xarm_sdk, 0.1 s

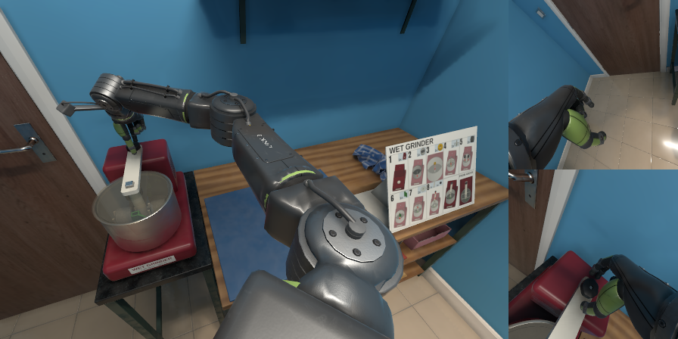R 677 -388 266, 0 1 -100, 82 -57 -1, 55, tips 15 11 124, 24 81 125, 6 81 125, -10 41 63, -22 39 56. L 380 356 328, 0 -1 -100, -100 1 0, 36, tips 15 -12 124, 15 -82 125, 7 -43 74, -10 -40 66, -21 -39 60. Base. Head -61 40. Camera 64 -74 639, 37 -67 -64, -88 -48 0
right.set_servo_cartesian([676.9, -387.9, 266.0, -179.6, -0.4, 55.2])
right.set_gripper_position(484)
right.move_thumb(14.7, 11.4, 124.4)
right.move_index(24.2, 81.1, 125.4)
right.move_middle(6.4, 80.9, 124.8)
right.move_ring(-10.3, 40.7, 62.6)
right.move_little(-21.6, 39.0, 56.2)
left.set_servo_cartesian([379.5, 356.4, 327.6, -180.0, -0.3, -90.8])
left.set_gripper_position(321)
left.move_thumb(15.0, -11.6, 124.3)
left.move_index(14.8, -82.3, 125.4)
left.move_middle(6.6, -43.3, 74.1)
left.move_ring(-9.7, -40.0, 65.9)
left.move_little(-21.1, -38.8, 59.7)
base.move(0.0, 0.0, 0.0)
head.move(-61.1, 39.7)

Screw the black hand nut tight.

right.set_servo_cartesian([676.0, -387.8, 280.9, -179.7, -0.4, 55.2])
right.set_gripper_position(588)
right.move_thumb(14.7, 0.4, 124.4)
right.move_index(24.2, 93.1, 125.4)
right.move_middle(6.4, 92.9, 124.8)
right.move_ring(-10.4, 40.1, 65.3)
right.move_little(-20.8, 38.8, 59.3)
left.set_servo_cartesian([379.6, 356.4, 327.6, -180.0, -0.4, -90.8])
left.set_gripper_position(319)
left.move_thumb(15.1, -10.9, 124.3)
left.move_index(14.8, -82.2, 125.4)
left.move_middle(6.6, -43.2, 73.8)
left.move_ring(-9.8, -40.0, 65.8)
left.move_little(-21.2, -39.3, 59.4)
base.move(-0.1, 0.0, 0.0)
